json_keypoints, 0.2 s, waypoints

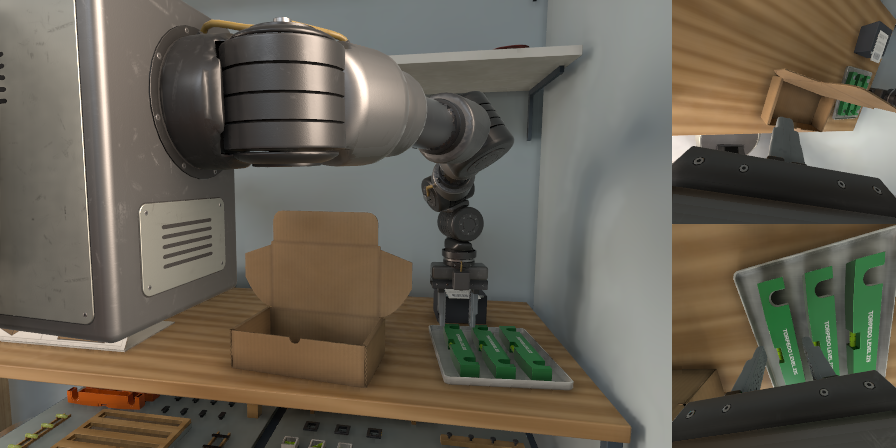R 653 -395 65, 2 0 -100, 18 -98 0, 50. L 512 87 279, 19 -41 -89, 8 -90 42, 0. Base. Camera -276 -411 365, 95 29 -10, 29 -96 0
{"right": {"points": [651.5, -395.3, 185.3, 647.1, -360.4, 65.3, 659.5, -429.6, 65.4]}, "left": {"points": [489.5, 135.7, 386.4, 513.0, 78.0, 283.3, 511.5, 96.1, 274.9]}, "base": [0.0, 0.0, 0.000]}

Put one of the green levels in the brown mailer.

{"right": {"points": [655.1, -394.4, 153.3, 651.0, -359.2, 33.4, 663.3, -428.5, 33.3]}, "left": {"points": [489.0, 134.5, 386.7, 512.5, 77.0, 283.5, 510.9, 95.0, 275.1]}, "base": [0.0, 0.0, -0.001]}
